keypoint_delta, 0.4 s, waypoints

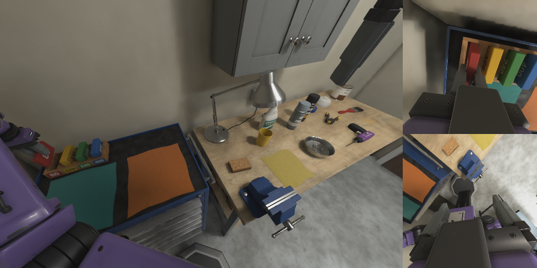R 262 79 193, 0 100 0, 97 0 -26, 94. L -666 450 339, -6 99 14, 92 0 39, 19. Base. Head 15 45. Camera 1524, 0 71 71, 100 0 0

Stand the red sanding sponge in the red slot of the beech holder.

R501500500 L501509500491501497508500504 B500500500 E499500
